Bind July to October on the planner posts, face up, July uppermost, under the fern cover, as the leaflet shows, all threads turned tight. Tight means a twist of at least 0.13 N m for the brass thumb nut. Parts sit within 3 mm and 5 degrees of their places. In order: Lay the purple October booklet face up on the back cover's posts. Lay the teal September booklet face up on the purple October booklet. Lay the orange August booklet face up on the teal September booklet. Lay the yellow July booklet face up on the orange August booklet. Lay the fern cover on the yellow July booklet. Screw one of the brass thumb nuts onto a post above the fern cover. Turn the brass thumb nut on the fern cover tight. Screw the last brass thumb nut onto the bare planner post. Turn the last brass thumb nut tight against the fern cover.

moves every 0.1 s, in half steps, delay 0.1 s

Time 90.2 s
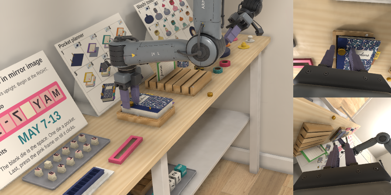C525 R565648680441541430550450429020e631549753 L472677615500600501560500580043e534612566

L500496500
L501476502e533502540
L505456502500496500500e560498565
L525454511500472500500e566494549
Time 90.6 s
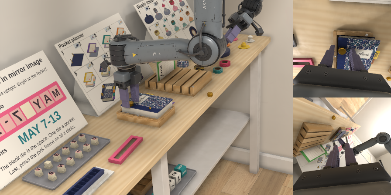C525 R565649680441541430550450429020e631549753 L471675615500600500560500580043e537612570

L544462520500444500500e563492518
L561472528499418498500e557492485
L573482535499400498500e547492457
L581492538498392501500e531494436
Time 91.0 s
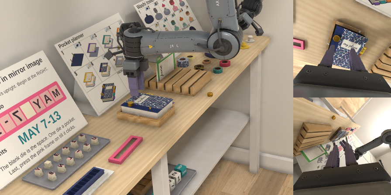C525 R565648680442541430550450429020e631549753 L480666619500600501525499597043e551610575

L584502541500390500500e511496427
L585506543502390499500
L585506543502390499500
L584506541499390498500
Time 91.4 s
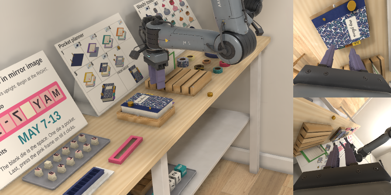C525 R565648680442541430550450429020e631549753 L498666628500600500446499584043e554609560

L582506542501390497500
L583504544502390499500
L585506543500390500500
L585508543500390500500
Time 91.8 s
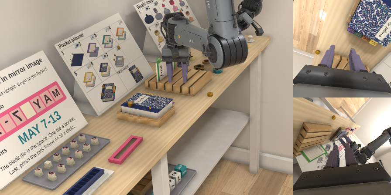C525 R565648680441541430550450429020e631549753 L517667637500600500401500516043e545609551

L582512542502390499500
L570520534502392499500
L555530526501392497500
L538534520501400497500
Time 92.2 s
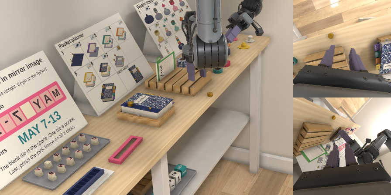C525 R565648680441541430550450429020e631549753 L535670645499600500422499437043e535610555

L526534515502412499500
L514532507500434500500
L505528502500456500500
L500516500500478500500
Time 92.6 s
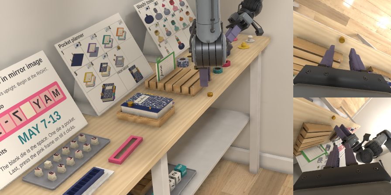C525 R565648680441541430550450429020e631549753 L541678648500600500477500403043e537611560

hold
hold
hold
L513518499
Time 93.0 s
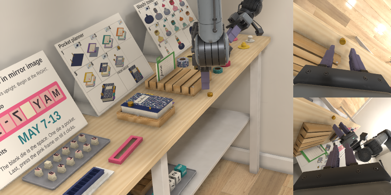C525 R565648680441541430550450429020e631549753 L541680648500600500487500401043e538611561

L523536498500500500460
L521544497502500499460
L510544498502500499460
L504528498500500500500
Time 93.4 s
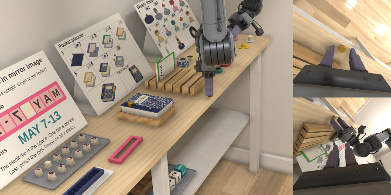C525 R565648680441541430550450429020e631549753 L544688648500600500487500401041e542611561

L500508500500500500466
L498500501
hold
hold
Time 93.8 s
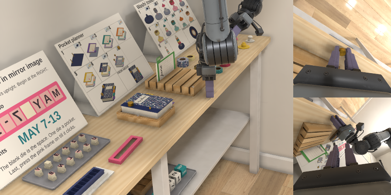C525 R565648680441541430550450429020e631549753 L544690648500600500487500401019e544611562

hold
L500476500
L499448498500496500500
L493430494500472500500
L486422489500446500500
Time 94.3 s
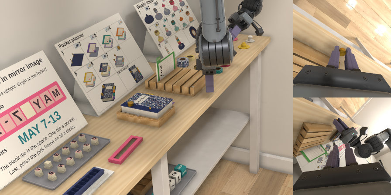C525 R565648680441541430550450429020e631549753 L544682648500600501491501400019e541611561

L473428479498422501500
L459440468497404499500
L443456455499396498500e451490469
L432472445500394500500e463488457
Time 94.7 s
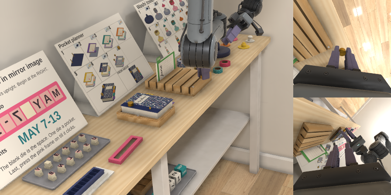C525 R565648680441541430550450429020e631549753 L537667642500600501551501414019e529610558

L425488439498394501500
L423500440498396501500
L423504440500396500500
L424504438500394500500e540492462
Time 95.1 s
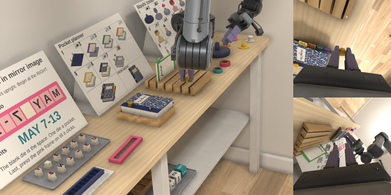C525 R565648680441541430550450429020e631549753 L521665629500600501597500477019e525608549

L423506436498394501500e555494467
L422506438498396501500e554496483
L426506441498396501500e549500496
L432506447498396501500e542502505
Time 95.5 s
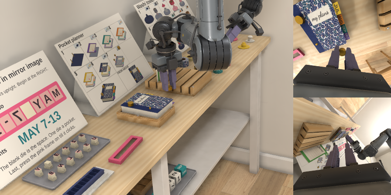C525 R565648680441541430550450429020e631549753 L504666616500600501584499554019e536607543

L441506452498404501500e526504510
L451504458498416501500e516504512
L463502471500436500500
L475502478500456500500
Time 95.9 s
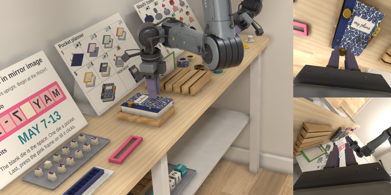C525 R565648680441541430550450429020e631549753 L492666606500600501531499595019e543607545

L488502488498478501500
hold
hold
hold
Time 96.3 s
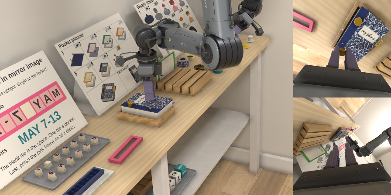C525 R565648680441541430550450429020e631549753 L490667604500600500517500599019e543608545

L493508503
L488518503
L493526503
L498528501
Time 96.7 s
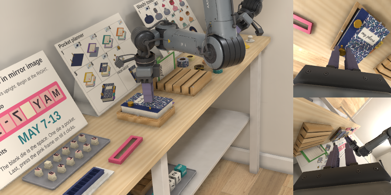C525 R565648680441541430550450429020e631549753 L488669605500600500517500599019e545608549

L500526500
L500520500
L500514500
L502510499
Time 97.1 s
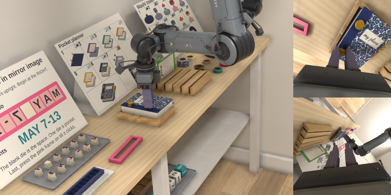C525 R565648680441541430550450429020e631549753 L488674605500600500517500599019e553609559

L499510498
L502510499
L500510500
hold
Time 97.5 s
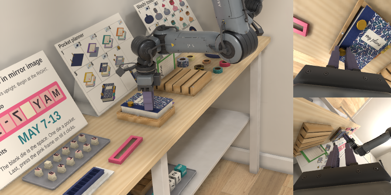C525 R565649680441541430550450429020e631549753 L488676604500600500517500599019e556609563

hold
L499502503500530500500
L499502503500562500500
L500502504500588500500
L500502504500608500500
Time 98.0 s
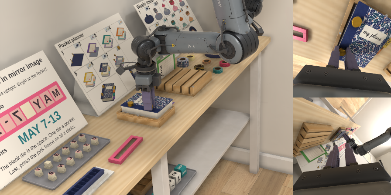C525 R565649680441541430550450429020e631549753 L488676604500600500539500592019e556609561

L502502504500616500500
L502502504500618500500
L502502504502618499500
L501502502500618500500
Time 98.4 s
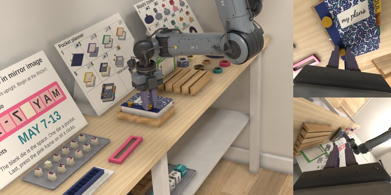C525 R565649680441541430550450429020e631549753 L488676605500600500594500533019e559607556

L501502502500618500500
L501502502500618500500
L501502502500618500500
L503502501500618500500
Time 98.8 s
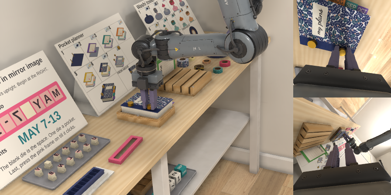C525 R565648680441541430550450429020e631549753 L488676605500600500585500447019e561606554

L502502499500618500500
L500502500500620500500
L500502500500618500500
L500502500500618500500
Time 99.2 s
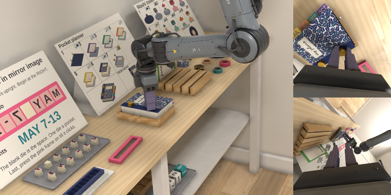C525 R565648680441541430550450429020e631549753 L489676605500600500512500401019e562606554

L499502498500618500500
L499502498500618500500
L499502498500618500500e476510504
L499502498500618500500
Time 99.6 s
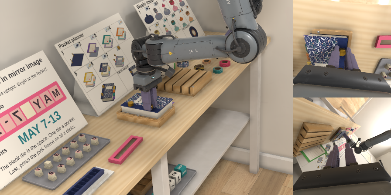C525 R565648680441541430550450429020e631549753 L489676604500600500431500428019e561607555

L497502499500618500500
L497502499501618502500
L497502499501618502500
L497502499498618501500e468506492
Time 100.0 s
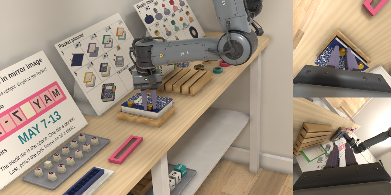C525 R565648680441541430550450429020e631549753 L488676604500600501400500508019e555608556

L497502499499618503500e480502489
L498502501501618502500e491500489
L498502501499618503500e491498491
L498502501499618503500e492498488
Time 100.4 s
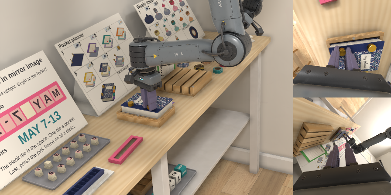C525 R565648680441541430550450429020e631549753 L488676605500600501443500582019e551609557

L498502501501618502500e493500490
L498502501500618500500e491500489
L498502501500618500500e495500489
L499502503501618502500e493500490
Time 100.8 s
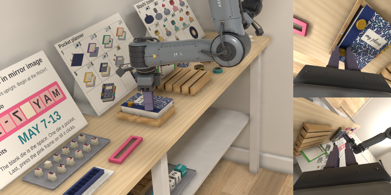C525 R565648680441541430550450429020e631549753 L488676605500600500528500596019e551609557

L499502503501618502500e490502491
L501502502500614500511e484500489
L501502502500592500500e477500484
L500502500500568500500
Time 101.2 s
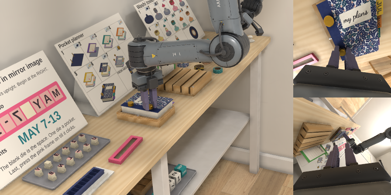C525 R565648680441541430550450429020e631549753 L488676605500600500592500539019e549609556

L500502500500538500500
hold
hold
hold
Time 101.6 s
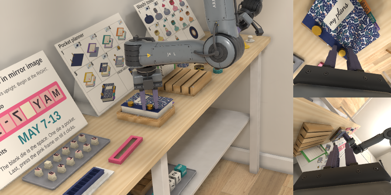C525 R565648680441541430550450429020e631549753 L488677605500600500600500508030e546610555

hold
hold
L499500498500472500500
L499498498500440500500e531498506
L502498499500412500500
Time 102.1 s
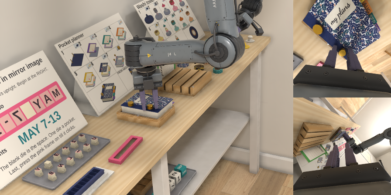C525 R565648680441541430550450429020e631549753 L488677605500600500599500517030e547609555

L500500500500394500500
L497500499500388500500
L500498500500388500500
L500500500498388501500
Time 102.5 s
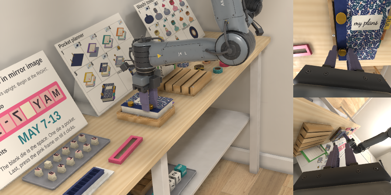C525 R565648680441541430550450429020e631549753 L488677605501600501560499580030e555608557

L500500500498388501500
L500500500501388502500
L502500499500388500500
L500500500500388500500
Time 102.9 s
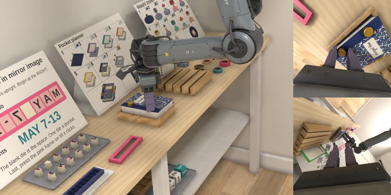C525 R565648680441541430550450429020e631549753 L488677605500600501478499597030e560607555

L498500501500388500500
L500500500498386501500
L500500500498386501500
L499500498500388500500
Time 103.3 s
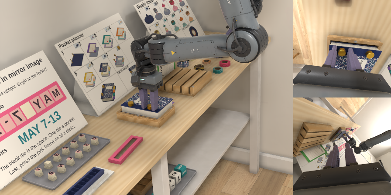C525 R565648680441541430550450429020e631549753 L488677605500600500411500546030e562606554

L500500500500388500500
L501500502500386500500
L500500500500386500500
L500500500500388500500
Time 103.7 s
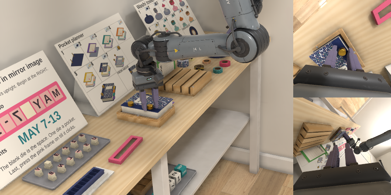C525 R565648680441541430550450429020e631549753 L488676605500600500408500462030e562606554

L500500500500388500500
L497500499499386498500e483510516
L500500500499386498500
L501500502500386500500
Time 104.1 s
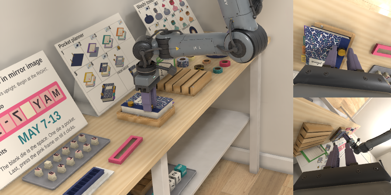C525 R565648680441541430550450429020e631549753 L488677604500600500470500405030e560607557

L500500500500388500500
L500500500499388498500
L498500501499388498500
L500500500500388500500e491504515
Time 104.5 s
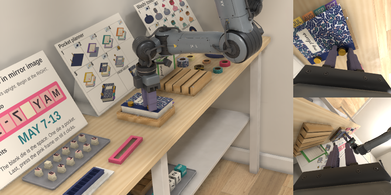C525 R565648680441541430550450429020e631549753 L488676605500600501553501415030e558609562

L500500500500386500500e496502502
L501502497499386498500e497500497
L499500498499388498500e498498496
L500500500500388500500e499498498
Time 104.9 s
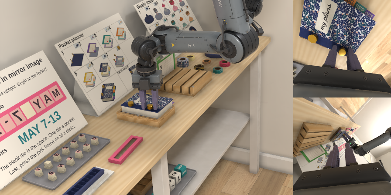C525 R565648680441541430550450429020e631549753 L488677605500600501599500486030e557609564

L500500500500390500483e502500499
L500500500500410500500e502500499
L500500500500436500500
L500500500500466500500e501500502
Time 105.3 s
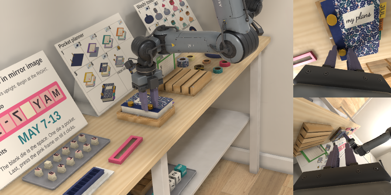C525 R565648680441541430550450429020e631549753 L488676605500600500580500560030e557609564

L501500502500488500500
hold
hold
hold
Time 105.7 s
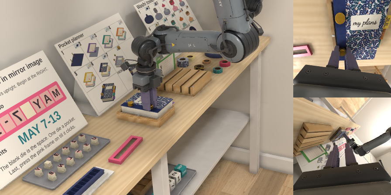C525 R565648680441541430550450429020e631549753 L488676605500600501569500572019e557609564

L499500498500500500490
hold
hold
L499500498500530500500
L500500500498562501500
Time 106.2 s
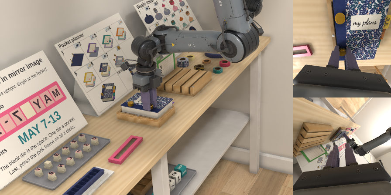C525 R565648680441541430550450429020e631549753 L488676605500600501569499572019e557609565

L499500498498586501500
L499500498500604500500
L500500500500614500500
L500500500501616502500
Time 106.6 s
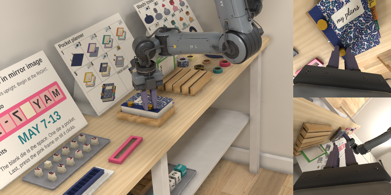C525 R565648680441541430550450429020e631549753 L488676605500600500598500519019e558608559

L500500500501616502500
L500500500500614500500
L500500500500614500500
L500500500501616502500
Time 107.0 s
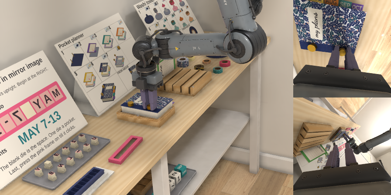C525 R565648680441541430550450429020e631549753 L488676605500600500578500438019e561607556

L498500501501614502500
L498500501501614502500
L498500501501614502500
L498500501501612502500
